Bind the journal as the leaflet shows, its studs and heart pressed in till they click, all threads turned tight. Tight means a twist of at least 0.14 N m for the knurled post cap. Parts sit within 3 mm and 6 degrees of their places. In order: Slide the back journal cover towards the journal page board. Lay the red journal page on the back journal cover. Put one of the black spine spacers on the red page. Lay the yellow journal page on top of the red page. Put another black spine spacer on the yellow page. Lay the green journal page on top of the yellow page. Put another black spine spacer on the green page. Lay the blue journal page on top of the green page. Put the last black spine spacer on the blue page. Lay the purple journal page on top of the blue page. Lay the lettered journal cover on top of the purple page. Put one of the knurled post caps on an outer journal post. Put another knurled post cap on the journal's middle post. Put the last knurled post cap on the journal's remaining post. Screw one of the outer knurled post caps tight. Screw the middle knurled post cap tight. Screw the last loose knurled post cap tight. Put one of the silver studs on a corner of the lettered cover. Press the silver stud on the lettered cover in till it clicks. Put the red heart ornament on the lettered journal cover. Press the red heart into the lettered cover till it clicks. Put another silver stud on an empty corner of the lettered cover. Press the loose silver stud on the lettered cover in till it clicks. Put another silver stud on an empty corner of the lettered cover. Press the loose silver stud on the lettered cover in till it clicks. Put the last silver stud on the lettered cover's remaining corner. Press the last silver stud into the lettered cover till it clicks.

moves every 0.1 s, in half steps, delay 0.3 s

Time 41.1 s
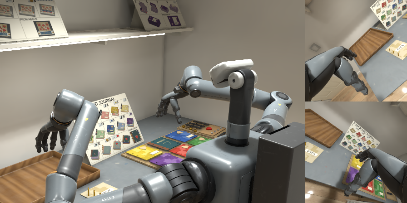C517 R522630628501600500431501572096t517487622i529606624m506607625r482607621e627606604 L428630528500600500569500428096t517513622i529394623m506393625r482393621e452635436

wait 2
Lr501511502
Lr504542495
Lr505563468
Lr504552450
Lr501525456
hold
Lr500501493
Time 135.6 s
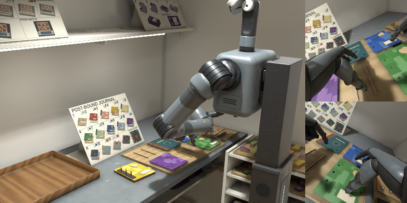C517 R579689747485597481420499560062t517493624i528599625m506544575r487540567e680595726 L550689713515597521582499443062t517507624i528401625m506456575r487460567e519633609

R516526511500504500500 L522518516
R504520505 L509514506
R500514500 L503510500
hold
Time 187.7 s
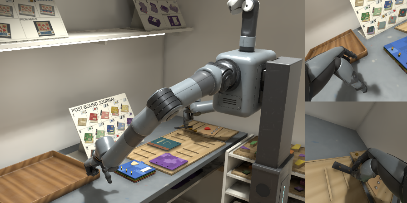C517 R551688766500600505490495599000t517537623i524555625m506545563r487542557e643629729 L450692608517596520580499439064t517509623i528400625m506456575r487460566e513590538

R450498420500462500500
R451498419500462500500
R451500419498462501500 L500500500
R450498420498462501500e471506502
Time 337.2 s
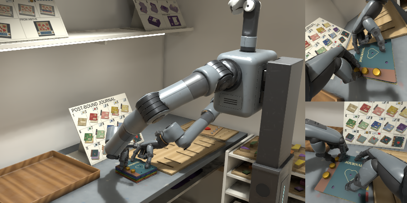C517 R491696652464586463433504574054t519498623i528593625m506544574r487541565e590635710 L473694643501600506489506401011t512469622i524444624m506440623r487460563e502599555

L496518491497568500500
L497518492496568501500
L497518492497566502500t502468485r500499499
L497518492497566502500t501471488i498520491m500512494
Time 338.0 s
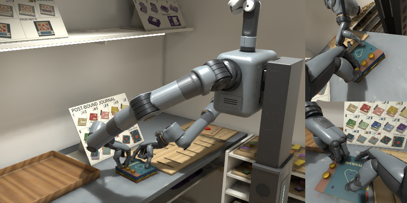C517 R491696652464586463433504574055t519497623i528593625m506544574r487541565e590635710 L472694643506600503414507449009t520468623i524443625m506442623r487459558e495604578

Lt500501499i500497500m500498500
Lt500503500i500495500m500497500
Lt498509501i501485500m500489501r500500503
Li502483499r500500505
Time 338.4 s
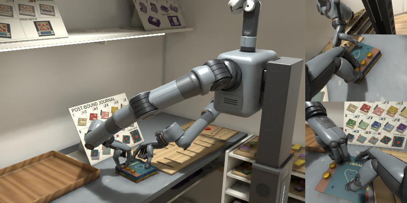C517 R491696652465586463433504574054t519497623i528593625m506544574r487541565e590634710 L472694643506600503412506453013t520470623i524442625m506439623r487460559e494604579

Lt498504501i502482500m500494501r500500505
L500514497500498500500t498499500m500499501r500500505
L502512499498474501500m500499502
L502508499498438501500
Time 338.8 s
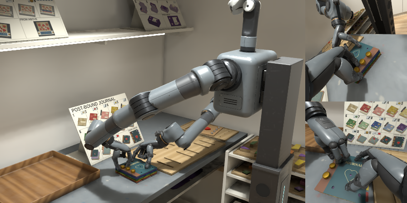C517 R491696652465586463433504574055t519497623i528593625m506544574r487541565e590634710 L471695642505600502412506453029t518478623i525433623m506431623r487460562e495604579

L499508498500416503500i500498501m500497502e518484418
L496508498500410503500i500502501m500497502
L494512499498408501500i499507500
L494516499498410501500i500501500
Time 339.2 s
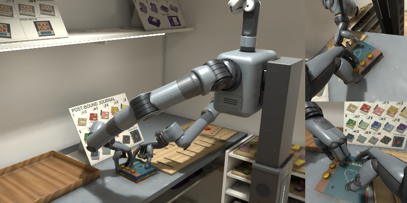C517 R491696652465586463433504574055t519497623i528593625m506544574r487541565e590634710 L473695642505600504429506430032t517476623i526423624m506432624r487460566e497602567

L493516498498434501500t500496500i500504500m500504501
L492516496498470501500i500503500
L493516498
Lt500496500i500504500m500504500
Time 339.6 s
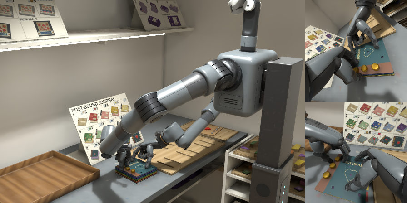C517 R491696652465586463433504574054t519498623i528594625m506544574r487541565e590634710 L473695643502600506478506403030t517476623i526428624m506431624r487460566e501599557

Lm500505500
Lt500495500i500504500
Lm500504500
Lt501495500i500505500m500499500
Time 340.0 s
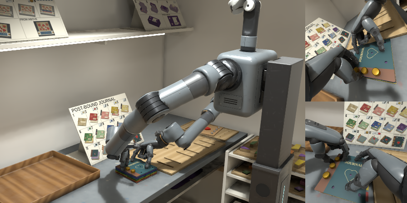C517 R491696652465586463433504574054t519498623i528594625m506544574r487541565e590634710 L473694643501600506490506401026t516474624i526430624m506434624r487460566e502598554

Lt501494500i500505500
Lt501494500i500505500
Lt500498499i499506499
Li499507499
Li499508499
hold
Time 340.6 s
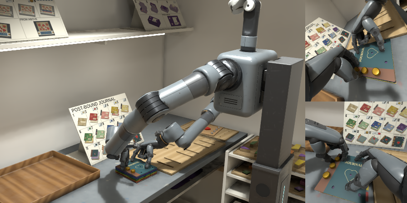C517 R491696652465586463433504574054t519498623i528594625m506544574r487541565e590634710 L473694643501600506490506401022t516471624i525432625m506435624r487460566e502598554

Lt501498499
Lt501498500i499508499
hold
Lt501499500i499508499
Li499509499
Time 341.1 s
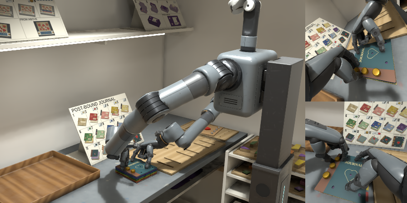C517 R491696652465586463433504574054t519498623i528594625m506544574r487541565e590634710 L473694643501600507490507401022t516473624i525434626m506435624r487460566e502598554

Li499510498
Li499511498
Li499511498
hold
R498516504 L494520489i499511498
Lt501494499i499508498m500501500
Lt503480494i499516494m500508497r500499499
Lt504466487i498522491m500514494r500500497
Lt506461483i498525489m500516493
L496518495496518501500r500500497
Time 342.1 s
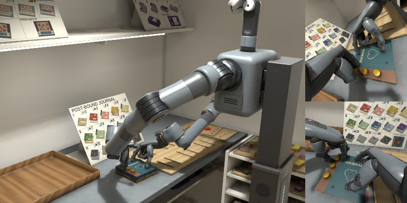C517 R491696652465586463433504574054t519498623i528594625m506544574r487541565e590634710 L473694643501600507490507401021t516474624i525437627m506435624r487460566e502598554

L495518494496544501500t509464484i498522491m500515493r500500497
L494518495498560501500m500516493r500500497
L494518495498566501500r500500497
L495518494497568500500m500514493r500500497
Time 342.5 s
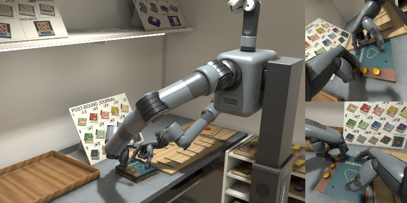C517 R491696652465586463433504574054t519498623i528594625m506544574r487541565e590634710 L473694643501600506485506401010t513468623i524444624m506439623r487460563e502598555

L495518494497568500500
L497518492498568501500
L496518495498566501500t501466484i498522490r500499499
L493516498497548502500
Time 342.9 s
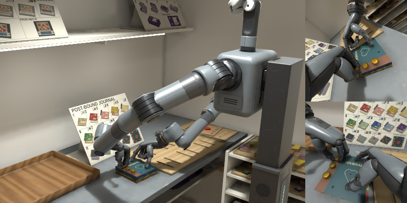C517 R491696652465586463433504574054t519497623i528593625m506544574r487541565e590634710 L472694643504600505437507423009t519467623i524443625m506441623r487460559e497602569

Lt502468484i499515493r500499499
R498516504 Lt503468483i499508496m500519492r500499499
Lr500499499
L495514504500500500500t502471486i499508496m500517493r500499499
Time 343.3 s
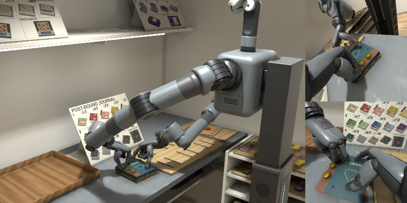C517 R491696652465586463433504574054t519498623i528594625m506544574r487541565e589634710 L472695641505600502412506453000t519463622i523457620m506438623r487459558e495604578

Lt501486495i500503498m500508497
Lt500501500i500499500m500500501r500501501
Li500498500m500499500r500501501
Lt501500499i500497500m500498500
Lt502499499i500496501m500497500
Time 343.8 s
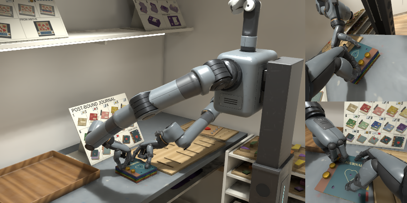C517 R491696652465586463433504574054t519498623i528594625m506544574r487541565e590634710 L472695641505600502412506453001t518465623i523458620m506438623r486458556e495604578

Lt502501500i501494502m500496501
Lt501507500i502477505m500488502r500501504
Lt500507500i502474505m500486502r500501505
Lt499505501i503471506m500485503r500501506
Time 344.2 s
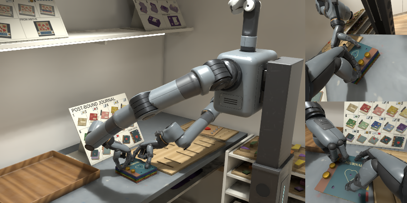C517 R491696652465586463433504574054t519498623i528594625m506544574r487541565e590634710 L472695641505600502412506453005t517469623i523457618m506436622r487459557e495604578

Lt499503501i503465506m500488503r500500505
Li503472503m500490503r500500504
Li502478501m500491502
L500510500i501488500m500493502
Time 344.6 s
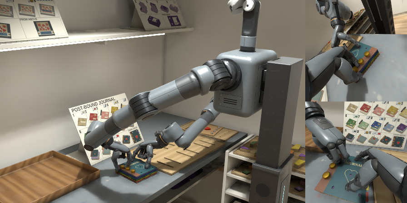C517 R491696652465586463433504574055t519497623i528593625m506544574r487541565e590634710 L471695642506600503412506453030t517476624i525432623m506425623r487460564e495604579

L498504501i500501501m500493503r500500501
L500492500498496501500i499514501
L502482499498490501500i498517501
R500516503 L504482492498472501500i499513500m500503500
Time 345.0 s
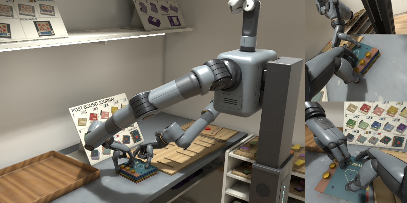C517 R491696652465586463433504574055t519497623i528593625m506544574r487541565e590634710 L472695642506600503412506453043t517476624i527412624m506422624r487460566e494604579

L510488487500452500500m500508499
L516496481501436502500m500510498
L517502480501428502500m500508499
L516506481500432500500m500506499
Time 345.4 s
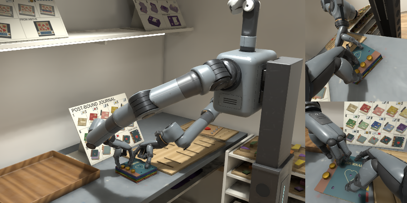C517 R491696652464586464433504574055t519497623i528593625m506544574r487541565e590634710 L474691640504600503423505436035t517476624i526429625m506421626r487460567e496600569

L514510485500442500500m500503500
R501516504 L510516493500462500500
L502522499501484502500t500499500i500503500m500501500
L498520501t500498499i500503499
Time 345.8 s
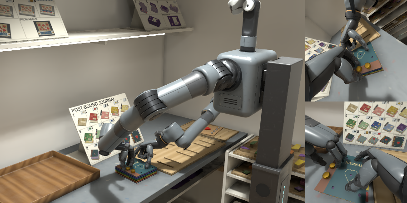C517 R491696652465586464433504574055t519497623i528593625m506544574r487541565e590634710 L478692636502600504462505408030t517476624i526430625m506430625r487460567e502595553

L497516500500498500500t500490498i499506499m500505499r500500499
L498514497t501482495i499509497m500509497r500500497
Lt502476493i499513497m500512496
Lt502483494r500500497
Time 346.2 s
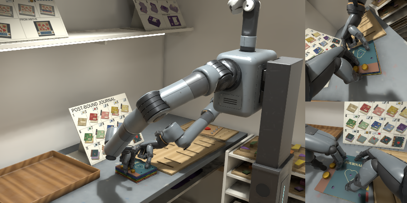C517 R491696652465586463433504574055t519497623i528593625m506544574r487541565e590634710 L478694636502600505469505405027t517475623i525432625m506431625r487460567e503596552

Lt501492498i500504500m500505499r500500497
L498512497500502500500t501497499i500501500m500502500r500500497
L498512497500536500500t502486495i500506498m500507497r500500497
L498512497497584500500t504474488i499512496m500513494r500500497
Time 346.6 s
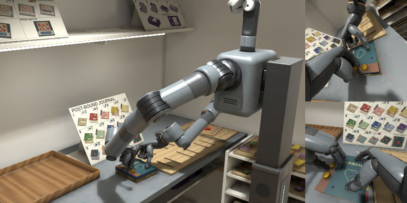C517 R491696652465586463433504574055t519498623i528594625m506544574r487541565e590634710 L478695637502600505469506405012t517466622i525438623m506436623r487460563e503597552

L499512498497612500500t504471486i499515495m500515493
L497510500499620498500t503474488i499513496m500514494r500499498
L500510500499622498500t500488496i500505499m500506498r500499500
L500508503497620500500t499501500i500496501m500499500r500500501
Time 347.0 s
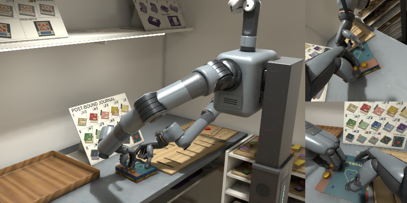C517 R491696652465586463433504574055t519497623i528594625m506544574r487541565e590634710 L478695636504600504427506432009t518464621i525440623m506437623r487460559e498600563

L498506501497552500500t497501500i501494501m500498501
L501506494497456500500t495501500i501494501m500496501e505494461
L504504492501400502500t495500499m500496500
R500516503 L502506493501384502500
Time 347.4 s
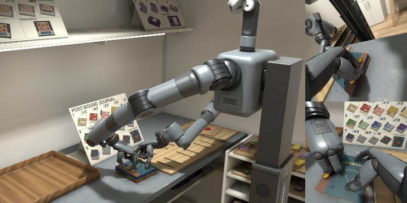C517 R491696652464586463433504574055t519497623i528593625m506544574r487541565e590634710 L477695637505600500400505493012t523468622i525441622m506437623r487459559e493602581

L502508499500382500500t498499499i500496500m500497500
L500508503500382500500t499504502i501493503m500497502r500500505
L498510501498382501500t499501502i500497503m500496502r500500507
L499512498500382503500i500498502
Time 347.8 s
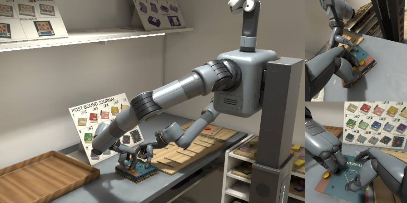C517 R491696652465586463433504574055t519497623i528593625m506544574r487541565e590634710 L479695636504600504436505423015t518467621i525440622m506433622r487460560e499599560

L498514497501450502500t500498500
L496514498500544500500t503491498i500501500m500505499
L494514499499602498500t504478492i499509497m500513496r500500497
L493514498500618497500t505466484i499516494m500518493
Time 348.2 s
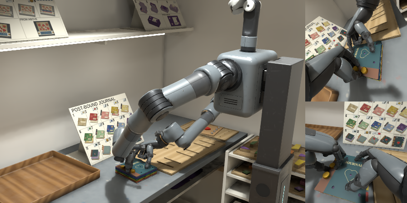C517 R491696652465586463433504574054t519498623i528594625m506544574r487541565e590634710 L479694636500600505499505400019t515469623i525438624m506429624r487460566e505594548

L496512495499622498500t504468484
L497510500499620498500t503472487i499512496m500512496r500500498
L496510505499620498500t500488496i500502499m500506498r500500499
L498508507499620498500t498503501i501492503m500501500r500500501
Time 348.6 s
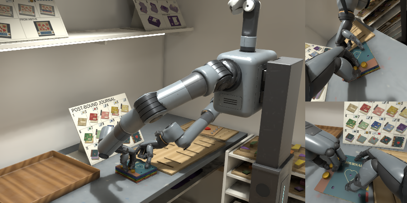C517 R491696652465586464433504574055t519497623i528593625m506544574r487541565e590634710 L478695636503600504427505432006t519462621i524444622m506435623r487460564e498600563

L501506504499552498500t495504501i501490503m500499500
L503508500500458500500t494504500i501491502m500497500
L504508499501400502500t496503500i501490502m500497500e520492410
L506508501501384502500i501488503m500498500
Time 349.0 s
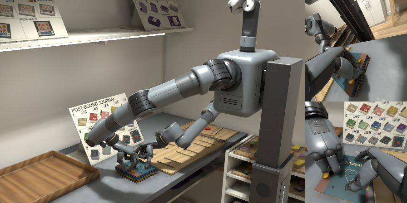C517 R491696652464586463433504574055t519497623i528593625m506544574r487541565e590634710 L477695636506600500400505493007t522465623i524447621m506436623r487460564e493602581

L504508502498382501500t500502500i501487503m500498500
L500508500498380501500t499502501i501490503m500496502r500500503
L500510500501382502500t499500501i500496503m500503502
L500512500501384502500m500507502
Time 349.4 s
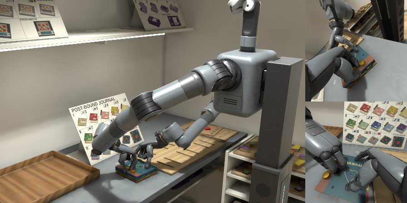C517 R491696652465586463433504574055t519497623i528593625m506544574r487541565e590634710 L478695636503600503436505423015t518468622i525439622m506433622r487460564e499599560

L499514498500450500500i500500501m500504501
L498514497500544500500t502497500i500498501m500499500
L495516496499602498500t503483495i500505498m500505497r500500498
L496516495499620498500t503473489i499511496m500511495r500500497
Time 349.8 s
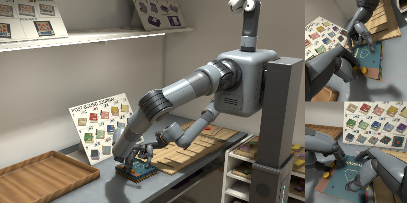C517 R491696652465586463433504574054t519498623i528594625m506544574r487541565e590634710 L479694637500600505501505400017t514470624i525438624m506434624r487460567e505594549

L496514495499622498500t503471487i499514495m500513495
L497512500499620498500t502477490i499510497m500511496r500500498
L497510502499620498500t500490497i500502500m500505499r500500499
L498510504498620497500t498502500i500495501m500500501r500500501
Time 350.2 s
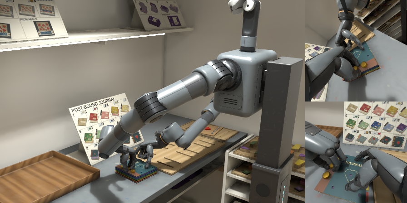C517 R491696652465586464433504574055t519497623i528594625m506544574r487541565e590634710 L478695636503600504427505432008t519463622i525442622m506435623r487460564e498600563

L500508503496552498500t496503500i501493501m500498500r500500502
L503508498497458500500t495503500i501492501m500497500
L506508495500400503500t496502500i501492502m500496500
L505506496501384502500t498502500i501490502m500496501
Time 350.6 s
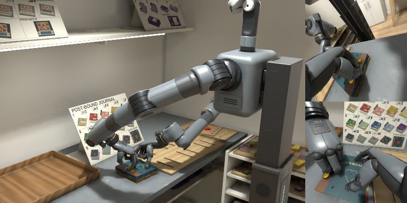C517 R491696652464586463433504574055t519497623i528593625m506544574r487541565e590634710 L477695637506600500400506493010t522466623i524444622m506436623r487460565e493602581

L500508497501382502500i501492502m500496501e536480395
L500510500498380501500t499502501i501492503m500497502r500500501
L500512500498380501500t499499501i500498502m500504502
L500514500500382503500i500499502m500508502
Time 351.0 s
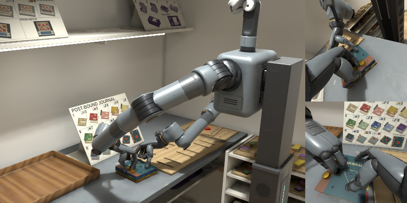C517 R491696652465586463433504574055t519497623i528594625m506544574r487541565e590634710 L478695636504600504435505424017t518468623i525437622m506432623r487460565e500600560

L498516497501450502500i500501501m500503501
L496516495502546499500
L496516495499602498500t503484495i500505498m500506497r500500499
L496516495499620498500t503474490i499511496m500511495r500500497
